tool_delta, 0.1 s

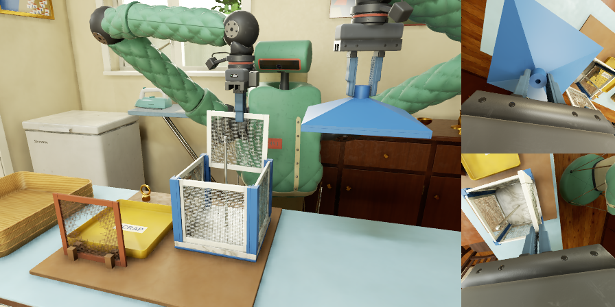R 24 155 798, 0 100 0, 29 0 96, 5. L 259 70 630, 0 100 0, -100 0 4, 31. Camera 455, 0 30 95, 100 1 0

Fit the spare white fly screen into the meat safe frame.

R503500527500497500495 L500500499500500500469
